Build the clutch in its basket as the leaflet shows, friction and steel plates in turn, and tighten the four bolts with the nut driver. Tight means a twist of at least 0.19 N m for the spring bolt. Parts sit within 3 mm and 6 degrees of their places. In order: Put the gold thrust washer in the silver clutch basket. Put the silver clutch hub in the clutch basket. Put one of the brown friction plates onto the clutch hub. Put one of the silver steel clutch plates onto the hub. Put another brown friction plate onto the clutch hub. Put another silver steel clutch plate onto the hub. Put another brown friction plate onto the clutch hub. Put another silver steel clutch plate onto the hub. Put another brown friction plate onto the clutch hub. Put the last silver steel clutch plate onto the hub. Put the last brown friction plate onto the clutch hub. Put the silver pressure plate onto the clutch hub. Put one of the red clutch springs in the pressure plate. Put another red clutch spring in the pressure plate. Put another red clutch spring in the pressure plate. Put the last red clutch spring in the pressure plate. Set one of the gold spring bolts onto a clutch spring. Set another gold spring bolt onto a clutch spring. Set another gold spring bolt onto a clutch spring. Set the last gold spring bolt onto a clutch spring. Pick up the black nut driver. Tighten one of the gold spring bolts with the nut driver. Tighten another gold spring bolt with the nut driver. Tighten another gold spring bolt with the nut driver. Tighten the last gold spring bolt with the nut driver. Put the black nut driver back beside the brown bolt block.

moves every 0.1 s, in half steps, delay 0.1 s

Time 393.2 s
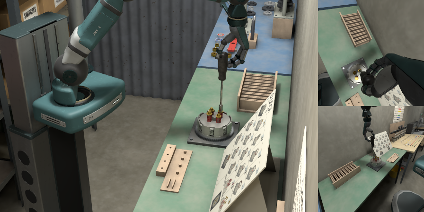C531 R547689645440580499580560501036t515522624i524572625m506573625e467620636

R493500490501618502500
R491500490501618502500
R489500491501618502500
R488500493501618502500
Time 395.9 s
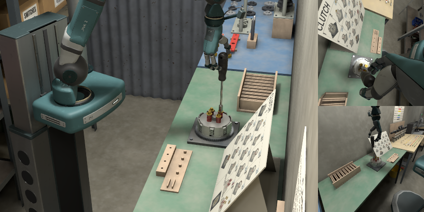C531 R546688645540580545446560441053t514513624i524581625m506581625e451611635

R512500497501384498500t501500500i499500500
R512498499501384498500
R513500501500384500500
R512500505500384500500
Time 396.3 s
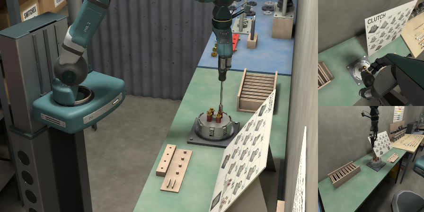C531 R546688644487580559516560422054t515512625i523582625m506581625e458614633

R510500507500384500500
R507500510500386500500
R507500510500386500500
R505500511499384498500
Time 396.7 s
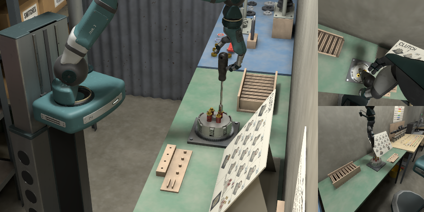C531 R547688645451580536564561453054t515512625i523582625m506581625e464618634

R501500512500386500500
R498500513500386500500
R497500511500386500500
R495500510500384500500
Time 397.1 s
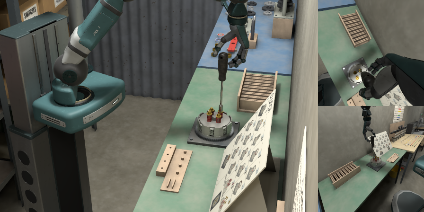C531 R547688646441580488578560516054t515512625i523582625m506581625e468621637

R492500509500384500500
R490500507500384500500
R487500506500386500500
R487498504500386500500
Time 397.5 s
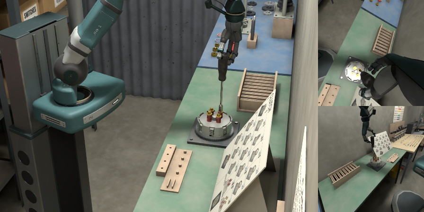C531 R547688646475580445533560573054t515512625i523582625m506581625e465619640

R488498501500384500500
R487500499500384500500
R488502495501386502500
R490502493501386502500
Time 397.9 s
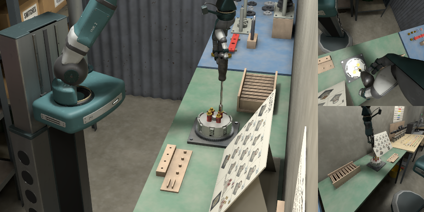C531 R546688646518580443476560576054t515512625i523582625m506581625e460616640

R491502490500384500500
R493504490500386500500
R494504487500386500500
R497504490501410502500
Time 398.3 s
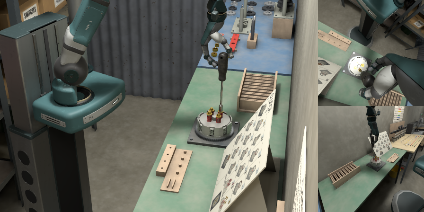C531 R545689646555580474428560534054t515512625i523582625m506581625e453612639

R499502496501454502500
R500500500500486500500
hold
hold
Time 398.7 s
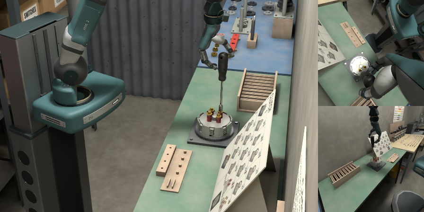C531 R545689645560580499420560502054t515512625i523582625m506581625e451611637

Rt500505500i500495500m500495500
hold
Ri500495500m500495500
Rt500504500i500495500m500495500
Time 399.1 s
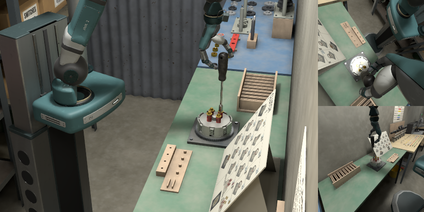C531 R545689645560580499420560502047t515515625i523578625m506578625e451611637

Rt500504500i500495500m500495500
Rt500504500i500495500m500495500
Rt500501500i500499500m500499500
Rt500506499i500498499m500497499
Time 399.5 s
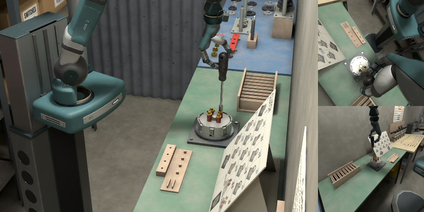C531 R545689645560580499420560502041t515518625i524574626m506573626e451611637

Rt500511498i500496499m500495498
Rt500513498i500495499m500494498
R501500502500526500500t501511498
R502500508500572500500t501511498i499494499m500492498
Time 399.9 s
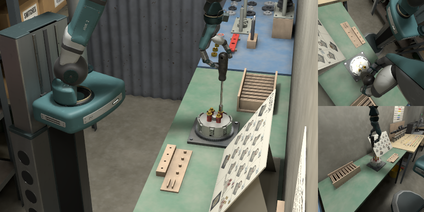C531 R545689645560580498420560503038t515520624i524573625m506574626e452611638

R505500511499604498500m500491498
R508502512499616498500
R511502509499618498500
R512500507499618498500
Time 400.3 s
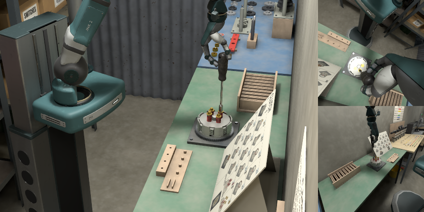C531 R545689646547580462437560550038t515520624i524573625m507574626e456613639

R513500502499618498500
R513500501499618498500
R512500497499618498500
R513502494499620498500
